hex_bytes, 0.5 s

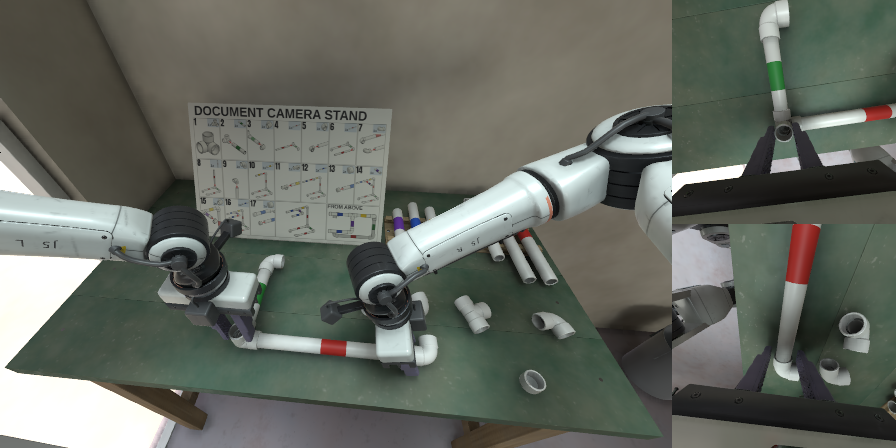R 137 517 188, 34 94 -3, 9 0 100, 46. L -182 488 216, 1 100 1, 100 -1 -9, 32. Base. Head -10 44. Camera 538, 0 69 72, 100 0 0

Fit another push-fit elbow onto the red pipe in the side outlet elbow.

7BA8495F17FC83386BA387FF8018068087FB80189A800800800800800
